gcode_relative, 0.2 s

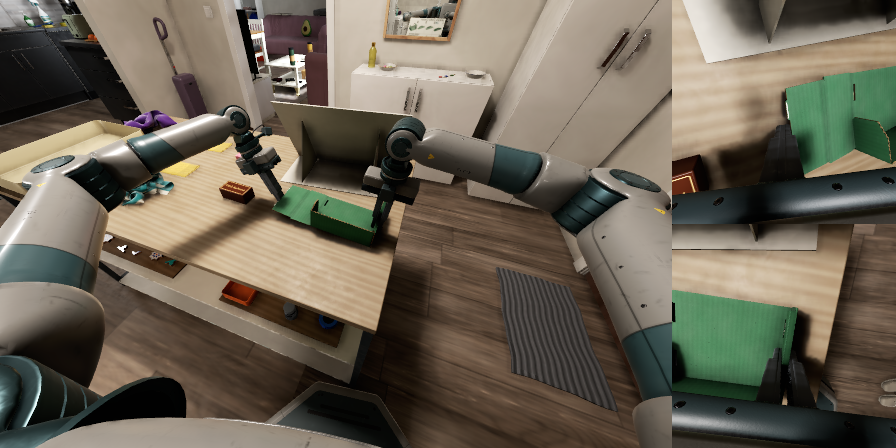R 600 -17 29, 2 9 -100, -18 -98 -9, 8. L 661 299 19, -7 -38 -92, -17 -90 39, 0. Base. Camera 134 17 497, 68 13 -72, 19 -98 0

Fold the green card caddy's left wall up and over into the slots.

T1 G91 G1 X0.0 Y0.5 Z0.0 A-0.5 B0.2 C0.0 S4.3
T2 G91 G1 X-0.1 Y-2.9 Z1.9 A-0.3 B0.2 C0.0 S0.0
